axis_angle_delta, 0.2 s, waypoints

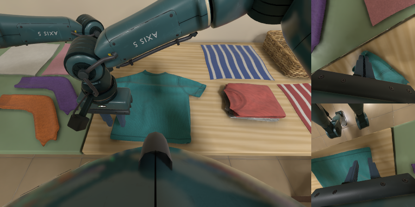R 320 112 67, 0 -3 -100, 6 100 -3, 27. L 526 188 24, 0 2 -100, 72 -70 -1, 3. Base. Head 0 52. Camera 104 0 427, 62 0 -79, 0 -100 0

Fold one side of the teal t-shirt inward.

right position: -0.2 1.4 -1.3; rotation: -0.95 -0.21 0.21 0.1
left position: 0.0 0.0 0.0; gripper: 0.0
head: 0.1 0.0
